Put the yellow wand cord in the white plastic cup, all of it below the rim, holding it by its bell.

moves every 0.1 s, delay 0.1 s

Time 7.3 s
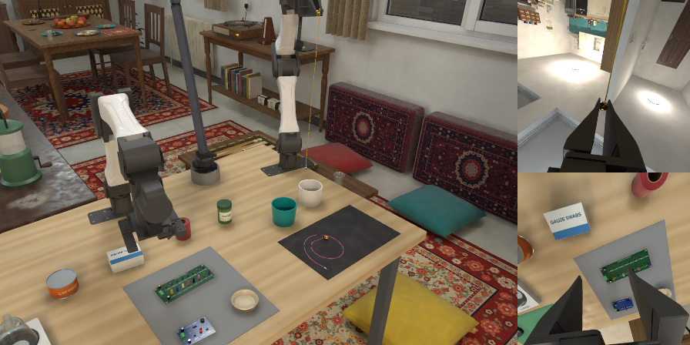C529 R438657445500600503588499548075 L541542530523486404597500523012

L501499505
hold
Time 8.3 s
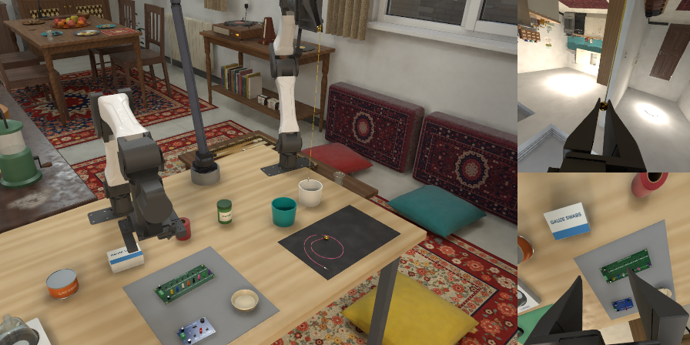C529 R438657445500600503588499548075 L542552532525501403597500525012

L499555501518500505500
L499557502518500505500
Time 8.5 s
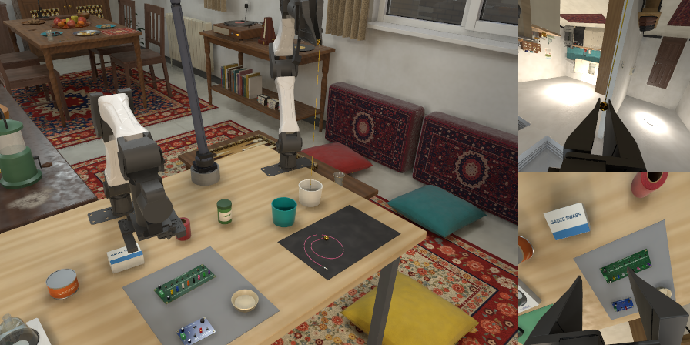C529 R438657445500600503588499548075 L542563532525514404597499525012

L498558501518501506500
L499558501518500506500
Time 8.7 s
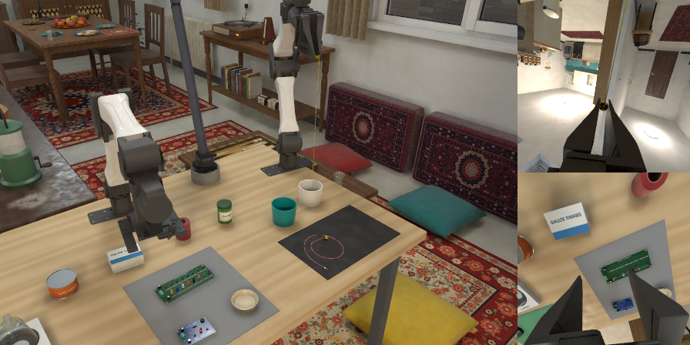C529 R438657445500600503588499548075 L542574532525526407597499525012

L499558502518500506500
L498558502518500506500
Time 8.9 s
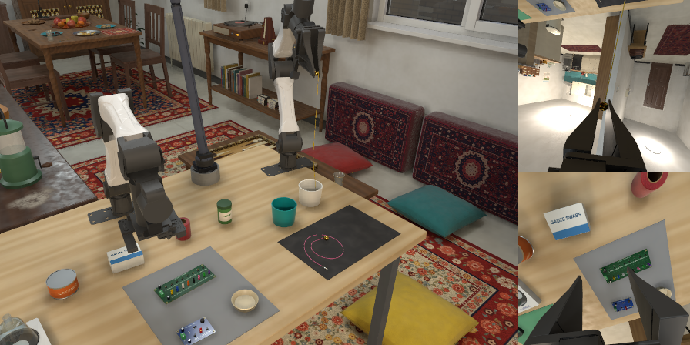C529 R438657445500600503588499548075 L542585531524537410597499525012

L498558503518500506500
L498558503518500506500
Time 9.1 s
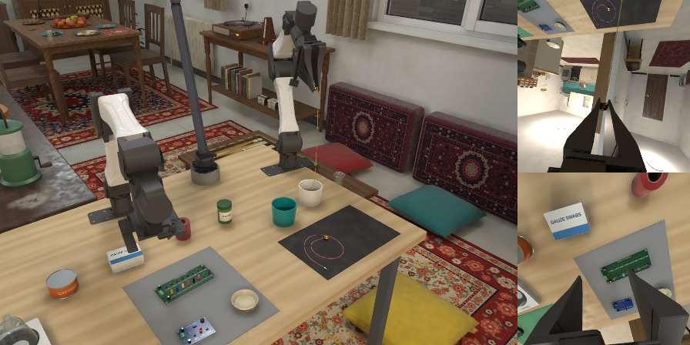C529 R438657445500600503588499548075 L542592531523545414597499525012

L498559503518500506500
L498558503518500506500
